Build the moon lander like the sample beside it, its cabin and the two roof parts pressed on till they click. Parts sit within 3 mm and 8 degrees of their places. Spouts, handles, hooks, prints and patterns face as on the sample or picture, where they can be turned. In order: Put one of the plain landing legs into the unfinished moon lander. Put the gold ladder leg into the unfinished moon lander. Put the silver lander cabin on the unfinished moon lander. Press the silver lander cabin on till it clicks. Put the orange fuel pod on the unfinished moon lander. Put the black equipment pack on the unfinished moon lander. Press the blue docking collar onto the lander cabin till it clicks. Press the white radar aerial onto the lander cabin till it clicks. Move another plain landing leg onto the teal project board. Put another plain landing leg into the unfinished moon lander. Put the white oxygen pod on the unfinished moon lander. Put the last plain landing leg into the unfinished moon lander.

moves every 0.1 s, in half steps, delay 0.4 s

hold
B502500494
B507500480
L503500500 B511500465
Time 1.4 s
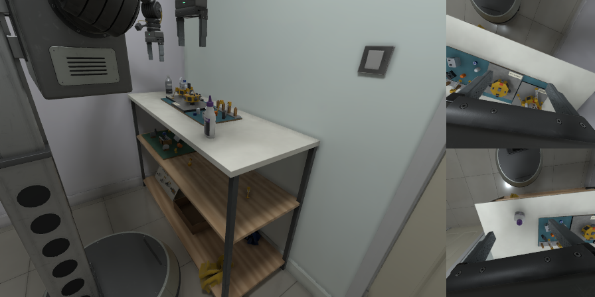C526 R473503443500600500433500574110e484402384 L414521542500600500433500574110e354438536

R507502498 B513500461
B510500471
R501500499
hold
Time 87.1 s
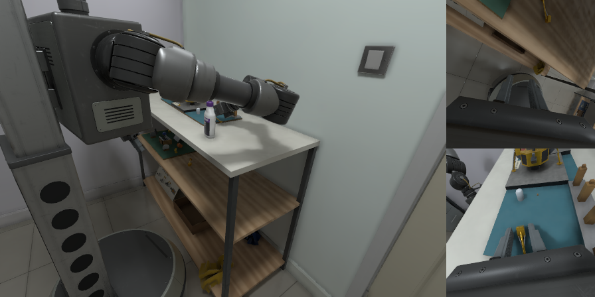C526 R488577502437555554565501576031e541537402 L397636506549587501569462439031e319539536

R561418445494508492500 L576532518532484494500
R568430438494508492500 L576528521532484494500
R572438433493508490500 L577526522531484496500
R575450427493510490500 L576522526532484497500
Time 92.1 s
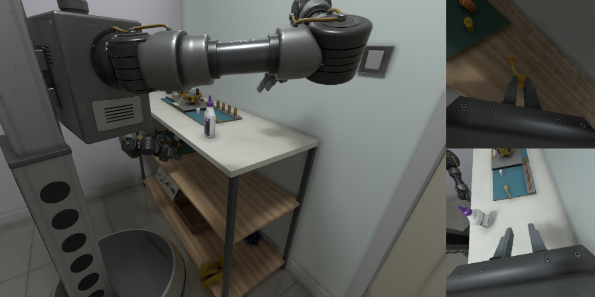C526 R538537453466576556581494558031e550501356 L440646513559561552580467450014e358580520

L443462483458504489500
L440460486457502491500
L442458490454502493500
L442458493453500495500
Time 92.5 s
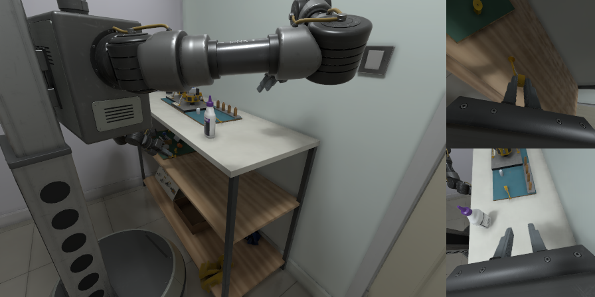C526 R538537453466576556581494558031e550501356 L429639508568566533573447457014e341568529

L443456494453498498500e424410509
L443452497453496501500
L446450502452494505500
L448448507452492508500
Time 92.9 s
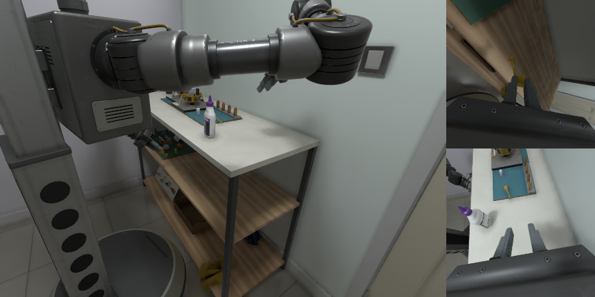C526 R538537453466576556581494558031e550501356 L417630506572569512569432476014e325549535

L452444508451490512500
L454442509451488515500
L458440510451486518500
L462438512451484521500
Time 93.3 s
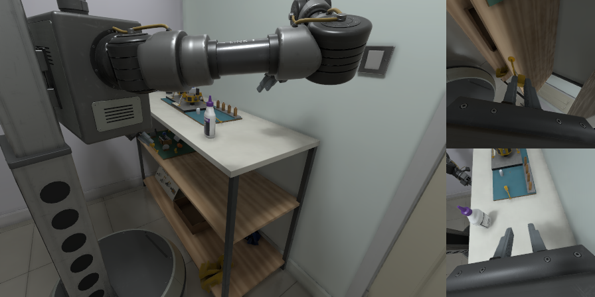C526 R538537453466576556581494558031e550501356 L406620506570571492571430502014e311533534

L469436513451480523500
L477436514454478526500
L484432515455476529500
L489432515457474532500
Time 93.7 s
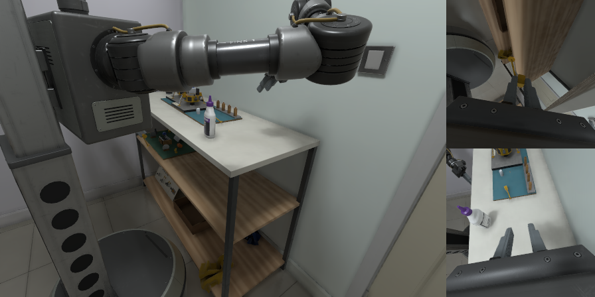C526 R538537453466576556581494558031e550502356 L398607508564572474576443531014e301521529

L498432514458472534500
L508430512459468536500
L517432511463466537500
L526432507468464538500
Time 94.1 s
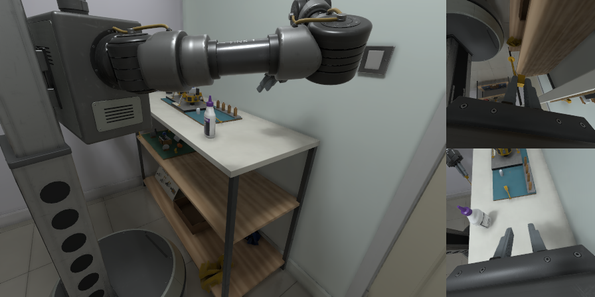C526 R538537453466576556581494558031e550502356 L394594510556573462577472558014e298516527

L534434504472462537500e543472534
L543438504475462534500
L551442503479460532500
L555448505483458530500
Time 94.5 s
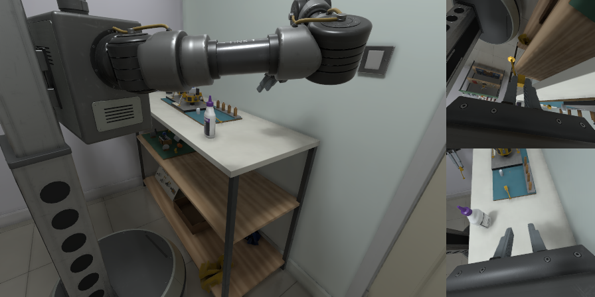C526 R538537453466576556581494558031e550501356 L397580512547576454563508577014e304513531

R500500500 L561452504488458527500
L564456504491458524500
L570462507495458520500e569462525
L573464510498460517500
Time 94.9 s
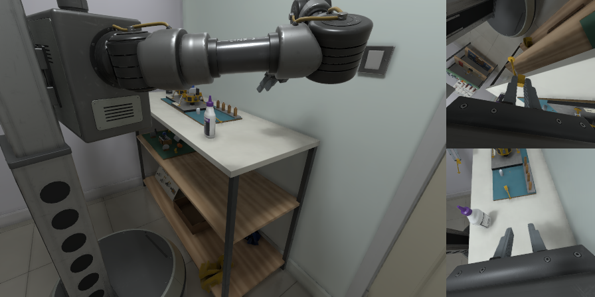C526 R538537453466576556581494558031e550501356 L406568513542579455535532588014e315507538

L574470514503460514500
L572474517506462511500
L572476522509464508500
L569480525512466505500
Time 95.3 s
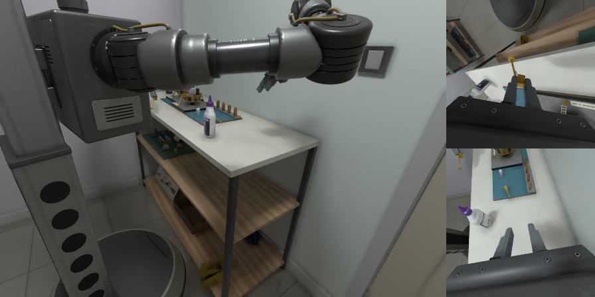C526 R538537453466576556581494558031e550502356 L420560514541584464503538592014e329500544

L569484531516468504500
L568486535517470502500
L565490541518474501500e575468495
L563494547521476500500
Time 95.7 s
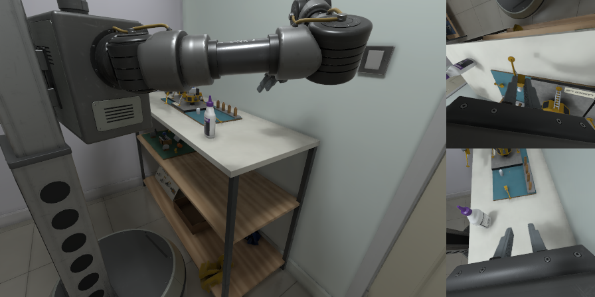C526 R538537453466576556581494558031e550501356 L435555519543588480476533592014e345493546

L558496553523478499500
L555500556524480498500
L551508560524482498500
L548518563524484498500
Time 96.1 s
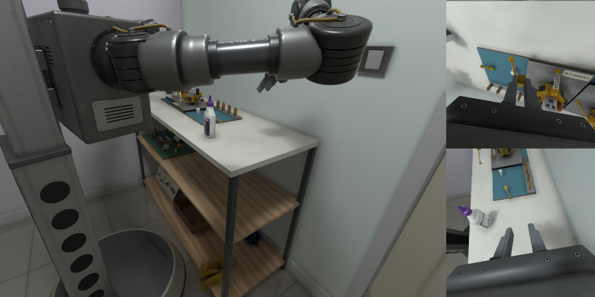C526 R538537453466576556581494558031e550501356 L449553527544590500459520589014e360487546

L536526558520488499500e542506495
L525532547516494501500
L511526529508498500500
L503518514
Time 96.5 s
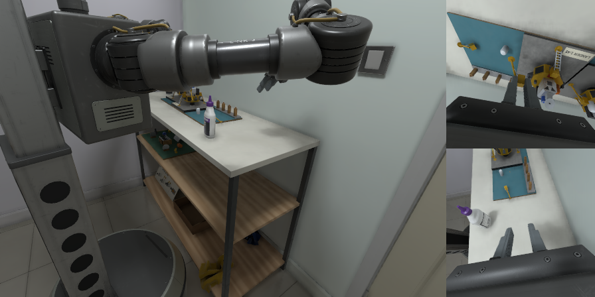C526 R538537453466576556581494558031e550501356 L460554539544588520447507585014e373487545

hold
L500502500
hold
hold
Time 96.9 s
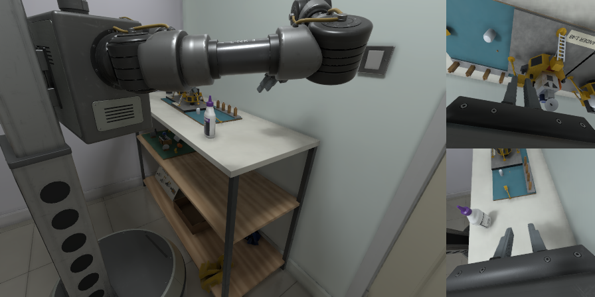C526 R538537453466576556581494558031e550501356 L463559546543586527445501583014e377489545

hold
L499502501
L500502503504500498500
L501504501504502498500
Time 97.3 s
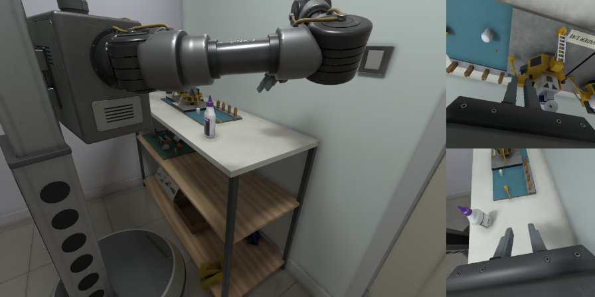C526 R538537453466576556581494558031e550501356 L463560546543586527445501583014e377489545

L503506500
L500508500
L499510501
L499510501
L500510500
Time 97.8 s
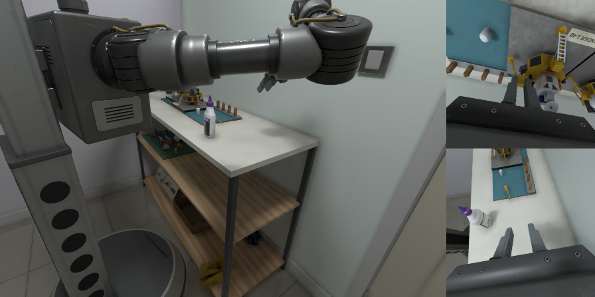C526 R538537453466576556581494558031e550501356 L464560546544585528446500584014e377490545

L500508500
hold
hold
hold
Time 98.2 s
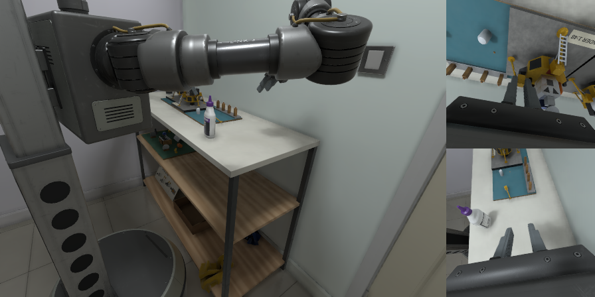C526 R538537453466576556581494558031e550501356 L464562546544585528446500584014e377491545

L499500499500500500510
L499500499500500500508
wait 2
L500496500
L500488500
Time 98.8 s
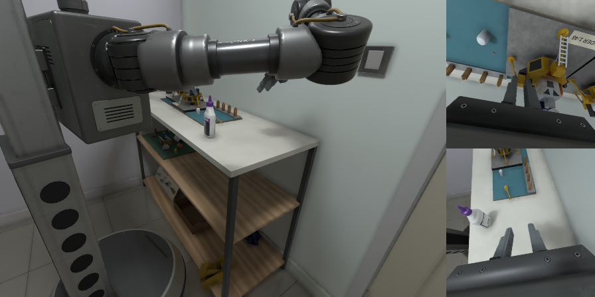C526 R538537453466576556581494558031e550501356 L463563546544585529446500584018e377492545

L500482500
L500480500
L501486501492500514500
L501498501475500539500e567456472
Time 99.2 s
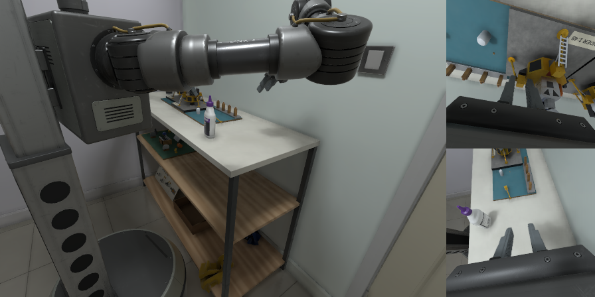C526 R538537453466576556581494558031e550501356 L463563546544585528446500584022e376491545

L503506500463500558500e611436447
L500506500460498564500e640436425
L500498497467498551485e630458424
L500494497481498526500
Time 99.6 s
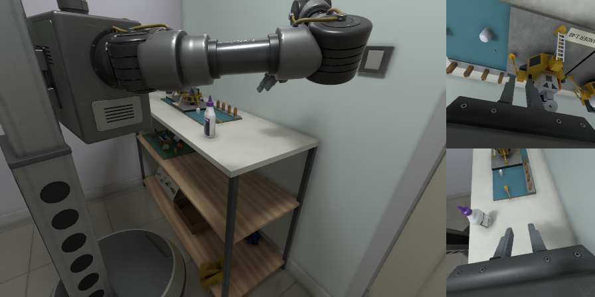C526 R538537453466576556581494558031e550501356 L463559546538589525446500584022e382487543

L497496500
hold
L497502503500500500500
L501502499
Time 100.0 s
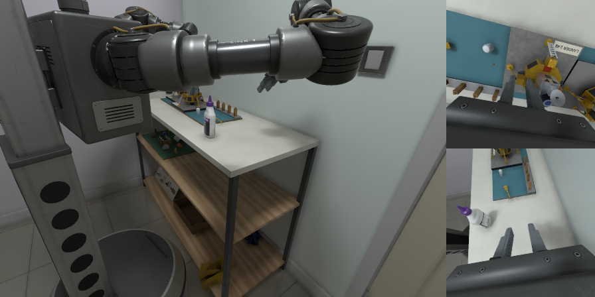C526 R539537453466576556581494558031e550502356 L464560546501600501445500584022e405478530

hold
hold
hold
L499502501
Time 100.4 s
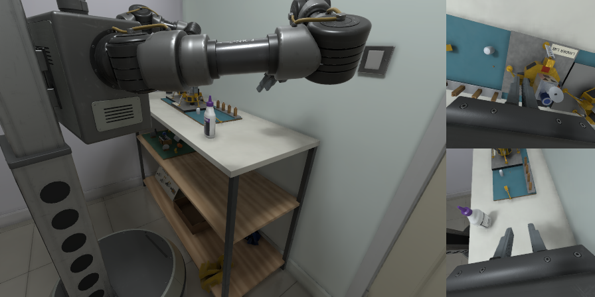C526 R538537453466576556581494558031e550502356 L463560547500600500445500584005e405478530

L500506500
L500512500
L500516500
L500518500
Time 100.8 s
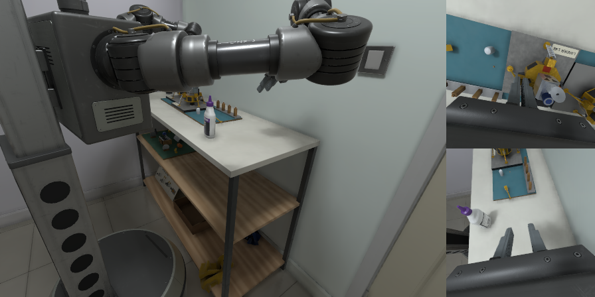C526 R538537453466576556581494558031e550502356 L463560546500600500445500584005e405478530

L500520500
L500520500
L500524500
hold
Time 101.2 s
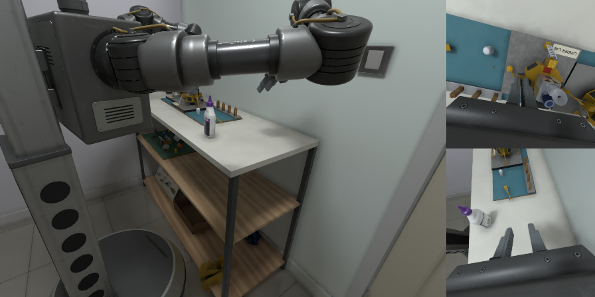C526 R538537453466576556581494558031e550502356 L463562546500600500445500584005e405479530

hold
L499510499
L500498497499502501500
L501488493499506501500
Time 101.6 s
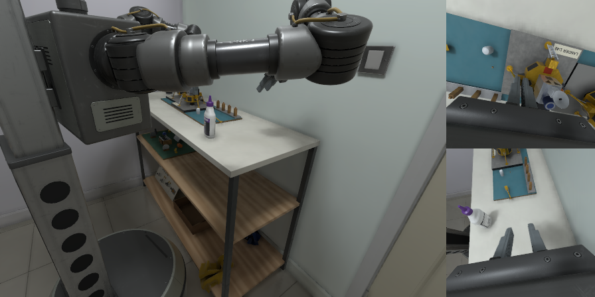C526 R538537453466576556581493558031e550502356 L463563546500600501445500584005e405480531

L505478483500516500500
L510472463500534500500
L516474444500550500531
L520492434500562500500e515472478
L522516431500566500500
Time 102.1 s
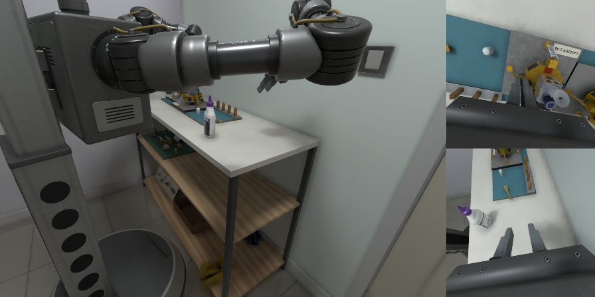C526 R538537453466576556581494558031e550502356 L464561546500600500447500585005e405478530

L521552433500564500500
L519576438500558500500
L514570456499542501500
L507546474497524500500
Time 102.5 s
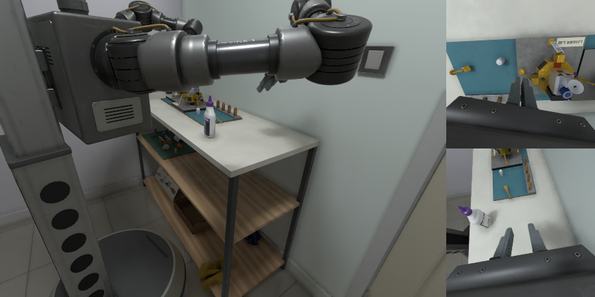C526 R538537453466576556581494558031e550501356 L467558534500600501482499598013e408473526

L502522489499510499500
hold
hold
L499500501500500500500
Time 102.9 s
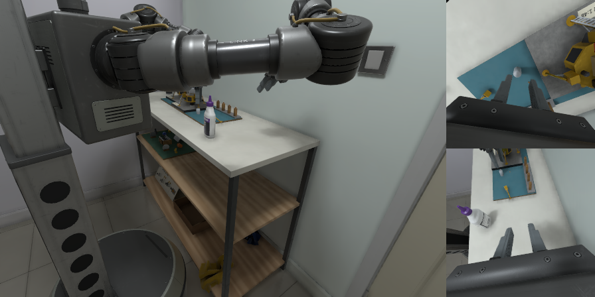C526 R538537453466576556581494558031e550501356 L471571523499600500517500598036e413480525

hold
L500502500
L500508500
L500522500
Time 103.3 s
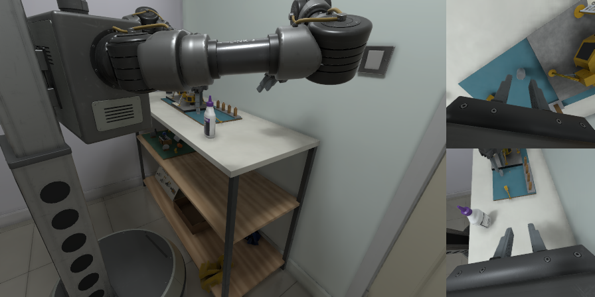C526 R538537453466576556581494558031e550501356 L471573523500600500520500598036e413480525

L499538501
L499540501
L497530500
L499514499500500500476
hold
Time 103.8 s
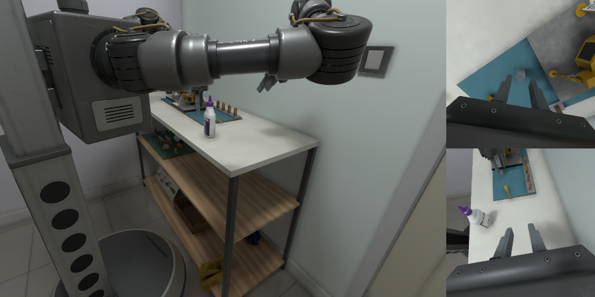C526 R538537453466576556581494558031e550501356 L471576522500600500520500598036e414483526

hold
hold
hold
hold
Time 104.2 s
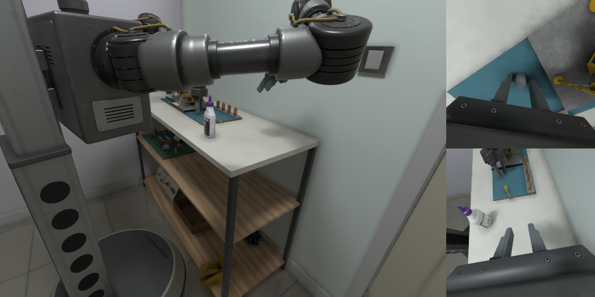C526 R538537453466576556581494558031e550501356 L470581523500600500520500598030e414486527

L500492500500500500491e501490496
L500476500e498478493
L498448509500508500500e488460492
L493418526500522500500
L484400553500542500500
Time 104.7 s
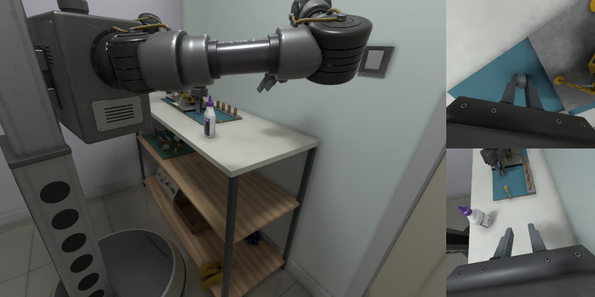C526 R538537453466576556581494558031e550501356 L471581523500600500520500598019e414485527

L474396582500564500500
L469420599500578500500e469456499
L469462602500582500500e482494511
L475500583500568500500e492518517
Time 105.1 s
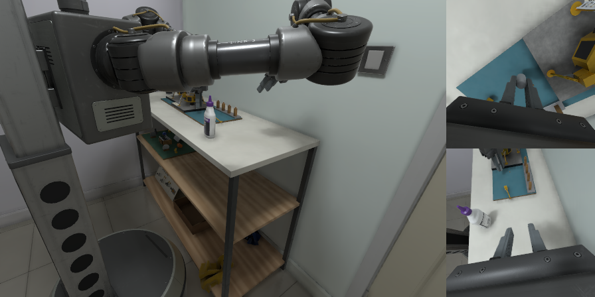C526 R538537453466576556581494558031e550502356 L470569526500600500530500595019e410475525

L483520557501546501500e498528517
L493520529501524501500e500522511
L498510509e500512506
hold
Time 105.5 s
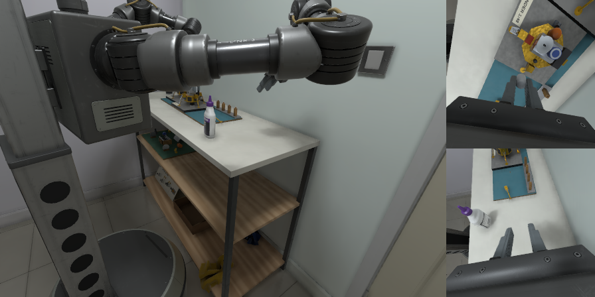C526 R538537453466576556581494558031e550502356 L464556545500600500574500567019e405471526

hold
hold
hold
L499504499
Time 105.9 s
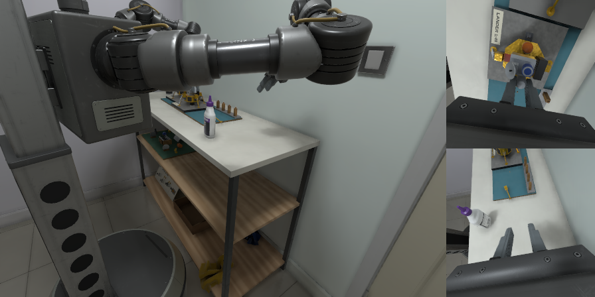C526 R538537453466576556581494558031e550501356 L462559551500600500584500555019e405474528

L499508499
L499512499
L500512500
L500510500
L499510499
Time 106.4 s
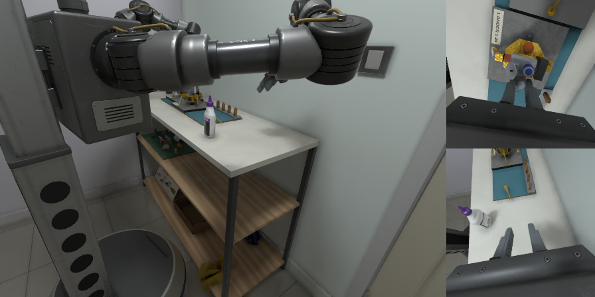C526 R538537453466576556581494558031e550501356 L462560550499600500584500555019e405474528

L500512500
L500512500
L500512500
L500512500
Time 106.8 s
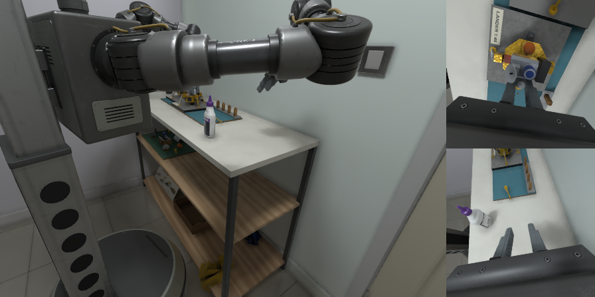C526 R538537453466576556581494558031e550501356 L462562550499600500583500555019e405476529

L500510500
hold
hold
L500514500
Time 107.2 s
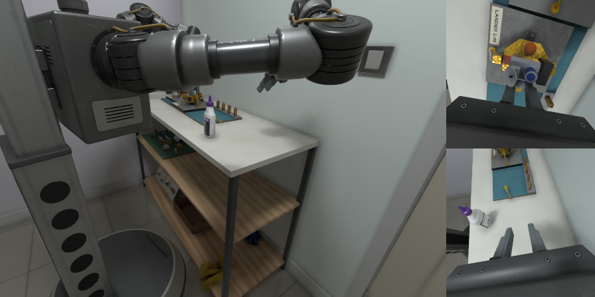C526 R538537453466576556581494558031e550501356 L462564550499600500583500555019e405477529

L500520500
L500522500
hold
hold
L500512500
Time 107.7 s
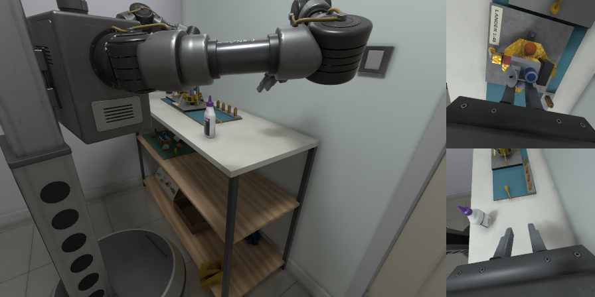C526 R538537453466576556581494558031e550501356 L462564550500600501583500555019e405477529

L500502500500500500510
L500500500500500500509
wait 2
L499496499
L500488500
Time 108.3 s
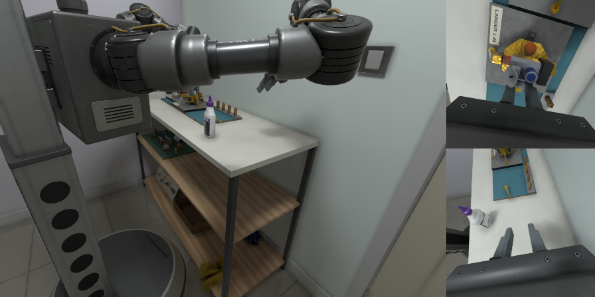C526 R538537453466576556581494558031e550502356 L462564550500600501583500555026e405477529

L500476500
L504458496499500499500
L508448486496498496503
L525460455488494486500
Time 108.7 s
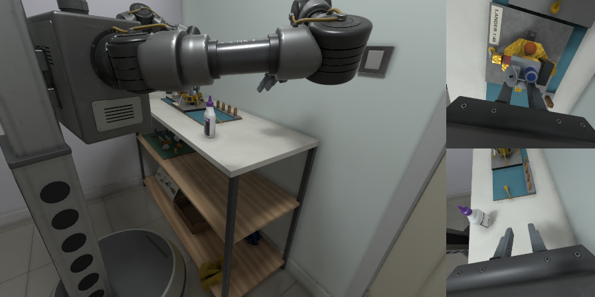C526 R538537453466576556581494558031e550501356 L462563550500600501583500555028e405476529

L542482425479490478500
L557498400470486470500
L563506387467484467500e461542540
L568526378463482466500e466564543
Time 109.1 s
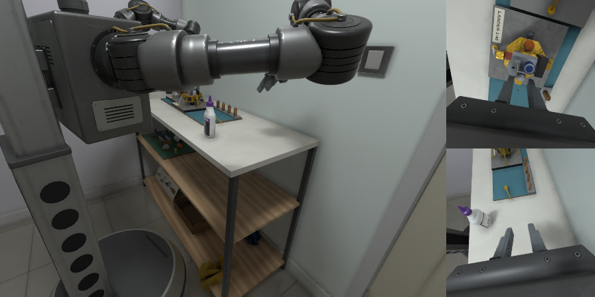C526 R538537453466576556581494558031e550501356 L463555548502600499583499556031e403472528

L570550377463482466500
L567572382462484468500
L560580393463486469500
L543564423472490477500
